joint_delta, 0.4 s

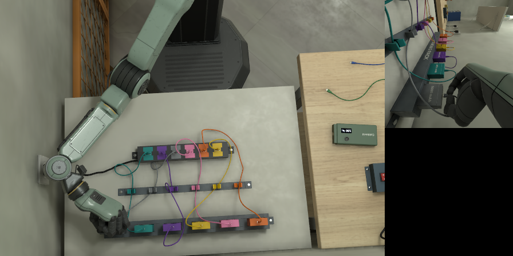R joints 38 57 47 70 -82 -127, 830 -296 962, 82 4 -57, 15 95 27, 0, tips 20 48 127, 25 64 131, 8 54 76, -14 52 68. Torso joints 503. Base. Camera 780 -59 2269, -20 1 -98, 6 100 0

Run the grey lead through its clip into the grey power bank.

R501510470500496491500t505512494i502485491m500500500r500499500 B500500500
